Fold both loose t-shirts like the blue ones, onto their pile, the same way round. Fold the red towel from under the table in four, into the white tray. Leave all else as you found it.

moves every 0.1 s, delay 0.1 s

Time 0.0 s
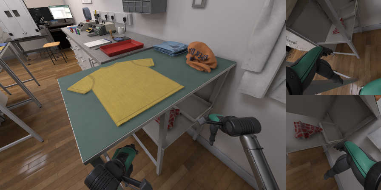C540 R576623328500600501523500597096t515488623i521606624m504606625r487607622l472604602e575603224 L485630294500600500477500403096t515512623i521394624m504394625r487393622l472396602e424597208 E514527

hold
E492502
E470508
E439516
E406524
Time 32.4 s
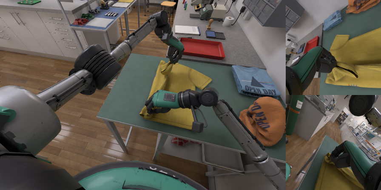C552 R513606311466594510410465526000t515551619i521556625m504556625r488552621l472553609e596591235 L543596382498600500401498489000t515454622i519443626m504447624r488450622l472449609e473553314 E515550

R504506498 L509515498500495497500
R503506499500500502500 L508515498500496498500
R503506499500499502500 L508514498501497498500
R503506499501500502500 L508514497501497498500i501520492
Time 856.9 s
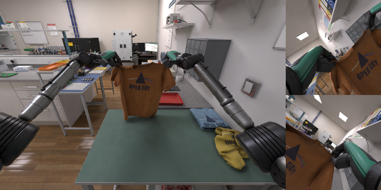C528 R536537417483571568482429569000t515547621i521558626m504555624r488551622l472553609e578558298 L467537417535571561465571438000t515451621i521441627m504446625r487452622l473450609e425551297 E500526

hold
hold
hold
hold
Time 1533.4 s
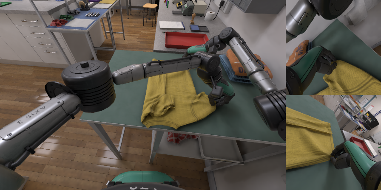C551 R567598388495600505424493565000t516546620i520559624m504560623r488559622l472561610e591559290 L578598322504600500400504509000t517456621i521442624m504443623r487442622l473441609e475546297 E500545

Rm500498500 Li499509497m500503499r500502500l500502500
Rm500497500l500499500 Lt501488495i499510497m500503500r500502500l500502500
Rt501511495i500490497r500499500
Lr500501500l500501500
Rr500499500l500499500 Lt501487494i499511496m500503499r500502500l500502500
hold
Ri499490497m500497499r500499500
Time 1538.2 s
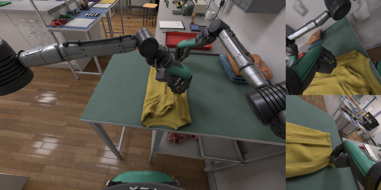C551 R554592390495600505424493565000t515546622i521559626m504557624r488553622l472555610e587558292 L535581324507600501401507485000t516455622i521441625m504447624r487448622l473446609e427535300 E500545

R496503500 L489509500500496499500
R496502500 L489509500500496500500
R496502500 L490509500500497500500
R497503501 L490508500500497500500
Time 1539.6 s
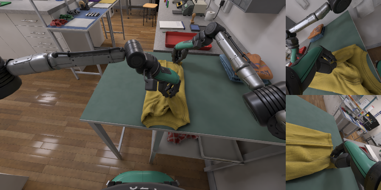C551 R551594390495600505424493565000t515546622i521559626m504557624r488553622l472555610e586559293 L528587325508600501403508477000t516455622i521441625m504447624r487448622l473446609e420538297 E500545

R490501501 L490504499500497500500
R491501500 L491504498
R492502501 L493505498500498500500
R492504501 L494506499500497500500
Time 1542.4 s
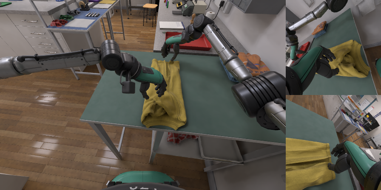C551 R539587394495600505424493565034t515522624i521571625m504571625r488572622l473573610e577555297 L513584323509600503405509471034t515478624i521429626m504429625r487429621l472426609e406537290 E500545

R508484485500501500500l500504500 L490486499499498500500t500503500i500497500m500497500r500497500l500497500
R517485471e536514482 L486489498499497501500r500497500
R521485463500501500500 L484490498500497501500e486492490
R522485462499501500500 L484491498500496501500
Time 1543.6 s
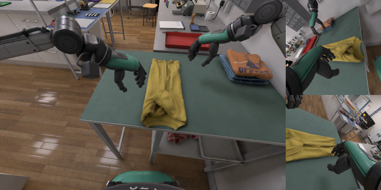C551 R562568354496600506428493569039t515520624i521574625m504574626r488575622l473577610e613560271 L493570321507600503410508458040t515480624i521426626m504426625r487425621l472423609e392531277 E500545

R521485463 L483491498500496501500
R520486466499501500500 L484491498500497501500
R513491479 L490495499
R502500499500500500500 L504500499
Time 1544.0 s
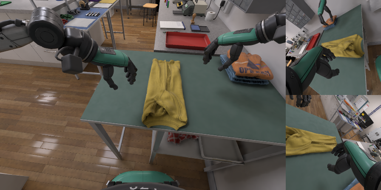C551 R570562341495600506429493570039t515520624i521574625m504574626r488575622l473577610e624556257 L486567321507600504412508453040t515480624i521426626m504426625r487425621l472423609e389529271 E500545

hold
hold
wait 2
R503500499
Re496507503
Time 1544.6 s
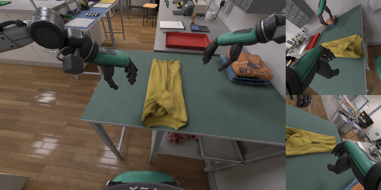C551 R569562341495600506429493570039t515520624i521574625m504574626r488575622l473577610e623556257 L487567321506600504412507453040t515480624i521426626m504426625r487425621l472423609e389530271 E500545

R503500500e492513505
Re491514506
hold
hold
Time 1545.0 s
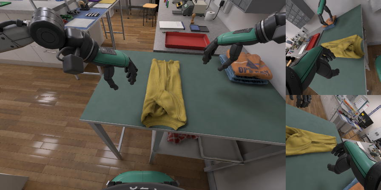C551 R569562341495600506429492570039t515520624i521574625m504574626r488575622l473577610e620560259 L487567321506600504412507453040t515480624i521426626m504426625r487425621l472423609e388530271 E500545

hold
hold
R495502507
R490505515
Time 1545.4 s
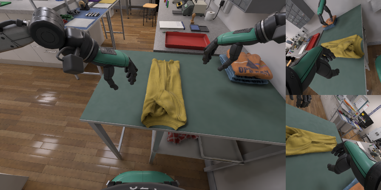C551 R569562341495600506429493570039t515520624i521574625m504574626r488575622l473577610e620561259 L487567321506600504412507453040t515480624i521426626m504426625r487425621l472423609e388530271 E500545

R488506518
R488506518500499500500
R488506518
R488506517
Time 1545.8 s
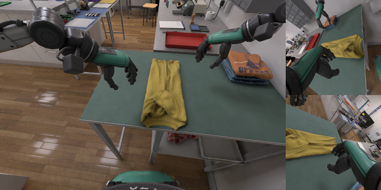C551 R564565348495600505429493570039t515520624i521574625m504574626r488575622l473577610e615562266 L487567321506600504412507453040t515480624i521426626m504426625r487425621l472423609e388530271 E500545

R489506517500500500500
R489505518
R488506518
R488506516500499500500
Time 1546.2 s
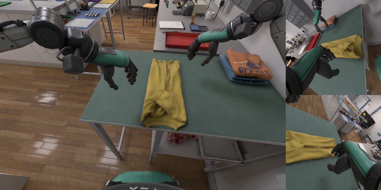C551 R559567356495600505428493569039t515520624i521574625m504574626r488575622l473577610e610563273 L487567321506600504412507453040t515480624i521426626m504426625r487425621l472423609e388530271 E500545

R493503509
R498500503
hold
hold
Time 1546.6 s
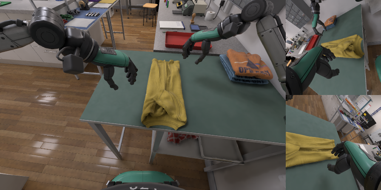C551 R556569360495600505428493569039t515520624i521574625m504574626r488575622l473577610e606563276 L487567321506600504412507453040t515480624i521426626m504426625r487425621l472423609e388530271 E500545

hold
hold
hold
R501499499
hold
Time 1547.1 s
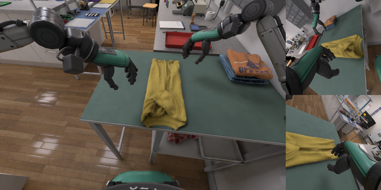C551 R556569361495600505428493569039t515520624i521574625m504574626r488575622l473577610e606563276 L487567321506600504412507453040t515480624i521426626m504426625r487425621l472423609e388530271 E500545

hold
R500500500
hold
E493498
E472493
E440486
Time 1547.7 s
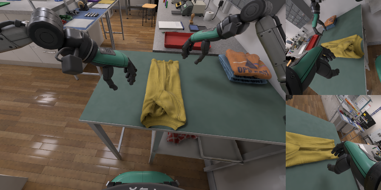C550 R552569362495600505425493566039t515520624i521574625m504574626r488575622l473577610e605563280 L484567320506600504413507450040t515480624i521426626m504426625r487425621l472423609e386530267 E498544

E407478
E379471
E362467
E358466
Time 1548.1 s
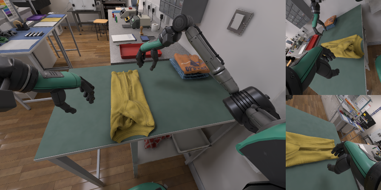C544 R499571369494600502406493533039t515520624i521574625m504574626r488575622l473577610e579565313 L452569305504600506438507422040t515480624i521426626m504426625r487425621l472423609e382531219 E476539

E368468
E389473
E421481
hold
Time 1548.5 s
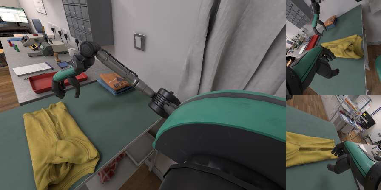C535 R426574344493600499403493479039t515520624i521574625m504574626r488575622l473577610e524568338 L421572265500600507489507401040t515480624i521426626m504426625r487425621l472423609e406535155 E444531

hold
hold
hold
hold
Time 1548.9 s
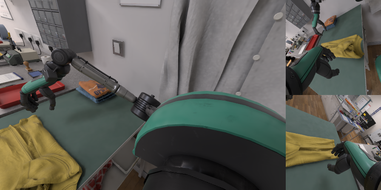C533 R415575335493600498405493469039t515520624i521574625m504574626r488575622l473577610e513569340 L417573255500600507500507400040t515480624i521426626m504426625r487425621l472423609e414535144 E438530

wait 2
E505501
E524506
E554514
E589523
E617531
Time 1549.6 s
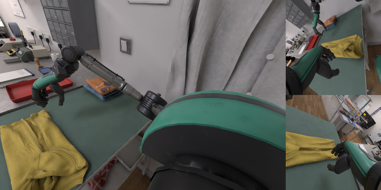C534 R425574343493600499403493477039t515520624i521574625m504574626r488575622l473577610e522568339 L420572263500600507491507401040t515480624i521426626m504426625r487425621l472423609e407535153 E443531

E634535
E637536
E625533
E601527
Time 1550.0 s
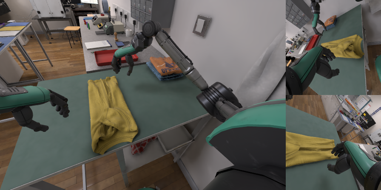C545 R494571369493600502405493530039t515520624i521574625m504574626r488575622l473577610e576565315 L449569303504600506441507419040t515480624i521426626m504426625r487425621l472423609e382531215 E474539

E566517
hold
hold
hold
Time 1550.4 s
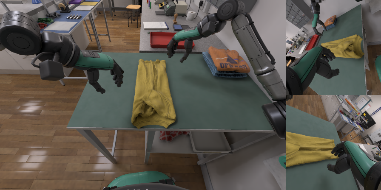C550 R543569365495600504421493561039t515520624i521574625m504574626r488575622l473577610e601563286 L478567319506600504417507445040t515480624i521426626m504426625r487425621l472423609e384530259 E494545

hold
hold
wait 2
Le501506501
Le501516502
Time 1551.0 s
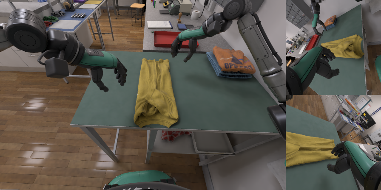C551 R545569364495600504422493562039t515520624i521574625m504574626r488575622l473577610e602563285 L480567319506600504416507446040t515480624i521426626m504426625r487425621l472423609e385530261 E495545

Le503522503
L500500500e503524503
Le504523502
L501500500e505525503
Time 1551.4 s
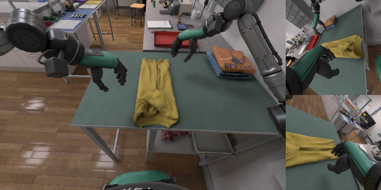C551 R545569364495600504422493562039t515520624i521574625m504574626r488575622l473577610e602563285 L480567319506600504416507446040t515480624i521426626m504426625r487425621l472423609e386538262 E495545

Le507526503
L500500500e509528503
L500499500501500500500e510528502
Le512529503
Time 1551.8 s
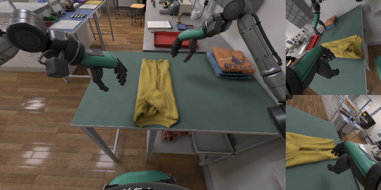C551 R545569364495600504422493562039t515520624i521574625m504574626r488575622l473577610e602563285 L480567319506600504416507446040t515480624i521426626m504426625r487425621l472423609e389549264 E495545

Le513527503
hold
hold
hold
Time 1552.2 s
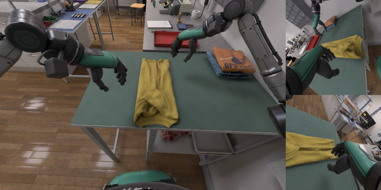C551 R545569364495600504422493562039t515520624i521574625m504574626r488575622l473577610e602563285 L480567319506600505416508446040t515480624i521426626m504426625r487425621l472423609e393559264 E495545

R493502508501500501500 L501502519500498499500
R487504516 L503505539501496498500
R485506520501500501500 L503507548501496498500
R485505520501499502500 L503507548501496499500
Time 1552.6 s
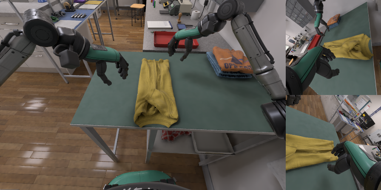C551 R542570369494600505422492562039t515520624i521574625m504574626r488575622l473577610e599563287 L480568330508600505418509443040t515480624i521426626m504426625r487425621l472423609e396560268 E495545

R485505519501499502500 L503505547502495499500
R484504518502500502500 L504505545502495499500
R484504518 L504505545502495498500
R485504519502499501500 L504506546502495498500
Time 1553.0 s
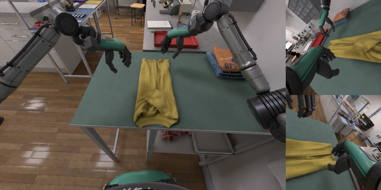C551 R535572377491599507422488562039t515520624i521574625m504574626r488575622l473577610e592563292 L482571350509599507422511438040t515480624i521426626m504426625r487425621l472423609e405561276 E495545

R485505519502499501500 L503506547502495498500
R485505519502500502500 L503506547502495499500
R485504518502500502500 L503506547502495499500
R485504518 L504506547502495499500
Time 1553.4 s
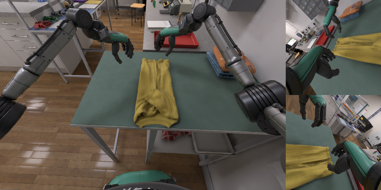C551 R528574386488599508422486561039t515520624i521574625m504574626r488575622l473577610e584561297 L483574370511599509427514433040t515480624i521426626m504426625r487425621l472423609e416559284 E495545

R485504519501499502500 L504506546502495499500
R486505517501499502500 L503505543503495499500
R491503510 L502502527
R497500503 L500500509
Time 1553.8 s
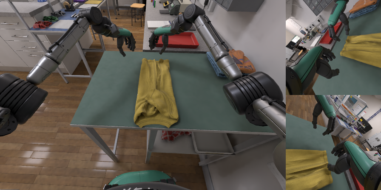C551 R521576393486599509421483559039t515520624i521574625m504574626r488575622l473577610e576558301 L485577389512599511432516428040t515480624i521426626m504426625r487425621l472423609e429553292 E495545

hold
R500499499501500500500
L500499500
R500500500
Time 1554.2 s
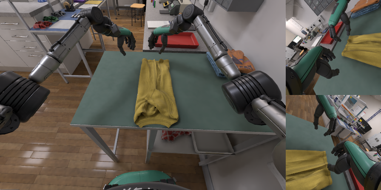C551 R521576394486599510421483559039t515520624i521574625m504574626r488575622l473577610e575557302 L485576390512599512432517428040t515480624i521426626m504426625r487425621l472423609e431553293 E495545

L501499501
hold
L501499500
hold
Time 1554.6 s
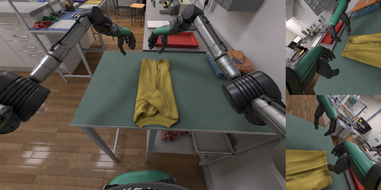C551 R521576394486598510421483559039t515520624i521574625m504574626r488575622l473577610e575557301 L485576390512599512432517428040t515480624i521426626m504426625r487425621l472423609e431552293 E495545

hold
hold
B500500495
B500500481
B500500465
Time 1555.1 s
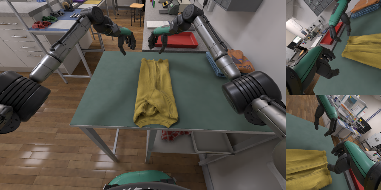C551 R521576394486599510421483559039t515520624i521574625m504574626r488575622l473577610e575557301 L485576390512599512432517428040t515480624i521426626m504426625r487425621l472423609e432552293 E495545

B500500458
B500499464
B500499481
hold
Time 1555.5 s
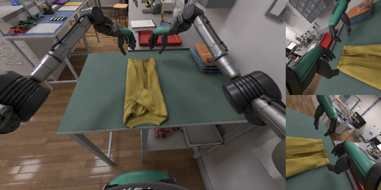C551 R521576394486598510422483559039t515520624i521574625m504574626r488575622l473577610e574557302 L485576390511599512432517428040t515480624i521426626m504426625r487425621l472423609e430552293 E495545

L497499500500500499500
hold
hold
hold
